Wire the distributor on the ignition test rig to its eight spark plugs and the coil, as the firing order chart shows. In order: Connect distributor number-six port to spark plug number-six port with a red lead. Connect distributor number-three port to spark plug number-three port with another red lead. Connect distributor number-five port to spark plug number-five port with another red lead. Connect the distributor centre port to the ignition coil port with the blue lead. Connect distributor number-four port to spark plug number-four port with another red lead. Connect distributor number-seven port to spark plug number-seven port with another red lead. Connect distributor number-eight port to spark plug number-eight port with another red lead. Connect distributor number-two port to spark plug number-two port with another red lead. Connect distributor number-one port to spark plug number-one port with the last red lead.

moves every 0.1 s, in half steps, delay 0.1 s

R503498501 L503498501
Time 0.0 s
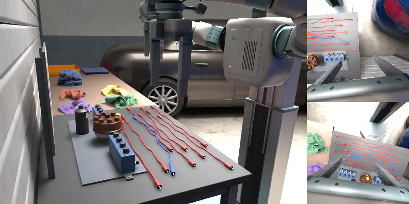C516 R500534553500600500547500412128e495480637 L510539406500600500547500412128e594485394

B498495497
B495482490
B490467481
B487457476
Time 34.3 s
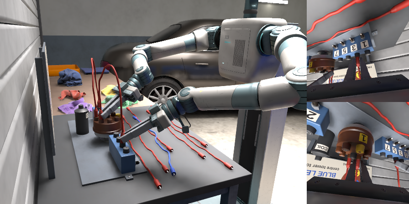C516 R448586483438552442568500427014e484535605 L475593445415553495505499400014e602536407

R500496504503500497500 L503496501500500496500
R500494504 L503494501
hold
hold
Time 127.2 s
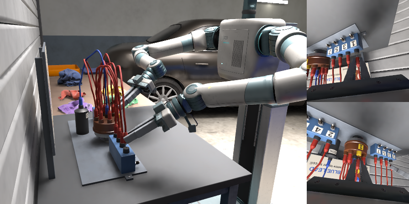C516 R463581498438554443568500427014e483536618 L479588434416555496505500400014e610528403

R500512504 L504510505
R502514504 L502510504e494504502
R501514502 L502512504e493506503
R501516502 L501514502e493506503
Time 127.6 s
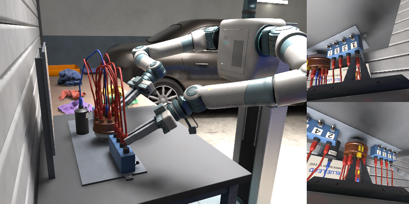C516 R463583498438554443568500427014e484537619 L479590435416555496505501400014e610529403

R502526504501500497500 L503526503e491510504
R503536503503500497500 L503536501498500496500e489512505
R502550506506500493500 L505550502500500494500
R502556506508500492500 L505562502500500489500
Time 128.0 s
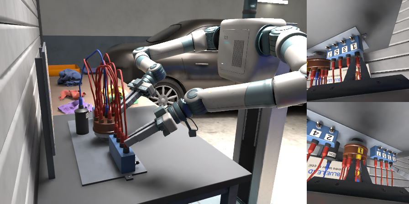C516 R463586498438553442568500427014e484539619 L479592434415553496505500400014e610530403

R503552507 L506560504501500487500
R502550506 L505550502
R502534506506500493500 L503532503502500488500
R502516504506500493500e497492499 L503516503501500493500
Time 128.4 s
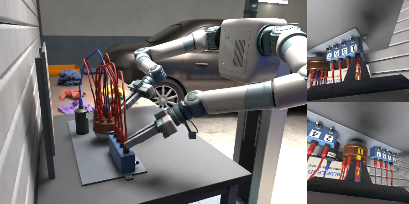C516 R463586498438552442568500427014e485541619 L479593434415553495505499400014e609532404

R500506504505500496500e496486500 L503504503502500495500
R500496504 L502494504
R500494504 L502492504501500497500
hold
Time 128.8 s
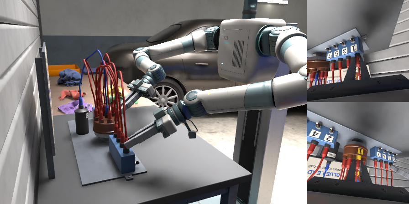C516 R463586498439554442569500427014e484539619 L479593434416554496505500400014e610531404

hold
hold
R502494504499500503516 L502492504500500500516
hold
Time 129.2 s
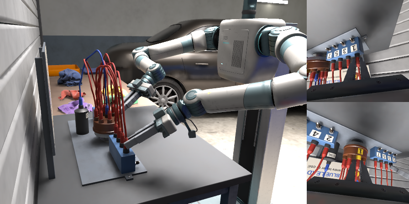C516 R463586498439555443569500427014e484538619 L479593434416555496505500400014e610531404

L503496503
hold
L503500501
R508492510 L513492501
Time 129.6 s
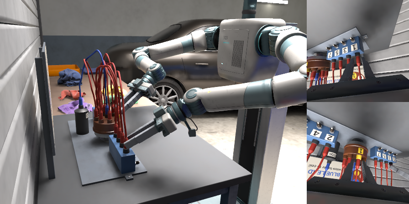C516 R463585498438554442569500427030e484538619 L479592435416555496505500400030e610530404

R522482521 L529482503
R544462538 L557462507
R566446555e497478529 L583446511
R585434564e497474529 L603432518
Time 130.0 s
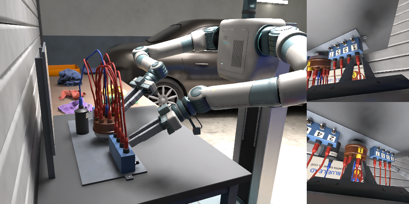C516 R466583501438554442569500427030e484538621 L483590434416555496505500400030e613529402

R597430566e495470524 L614428524
R595434558e496476510 L609432528
R587442548e496480500 L597444531
R569458536e496484491 L572458528
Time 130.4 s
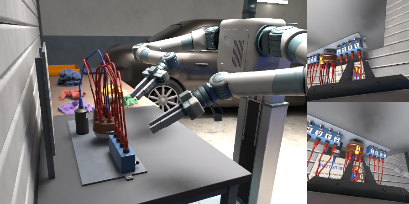C516 R482571512438553442569500427030e483534625 L502578438416554496505500400030e628523400

R549470525e497488488 L550470522
R530482514e498494490 L528482515
R514490507
hold
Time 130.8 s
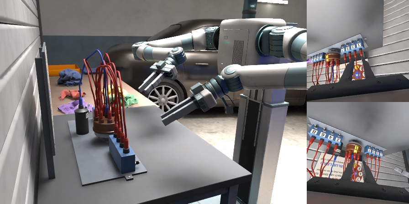C516 R489567515438553442569500427030e483531624 L510574441416555496505500400030e636520399

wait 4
R503500503
hold
hold
hold
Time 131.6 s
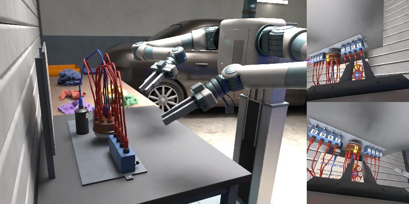C516 R490567515438554442569500427030e483531624 L510573441416555496505500400030e637520399

hold
hold
hold
hold
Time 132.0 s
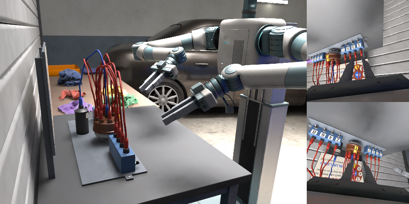C516 R490567515438554442569500427030e483532624 L510573441416555496505500400030e637520399

hold
hold
hold
hold
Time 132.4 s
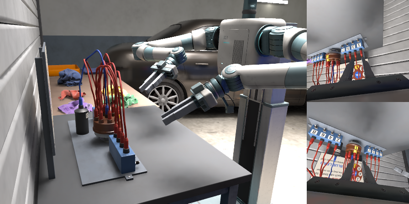C516 R490567515438554442569500427030e483532623 L510573441416555496505500400030e637520399

done
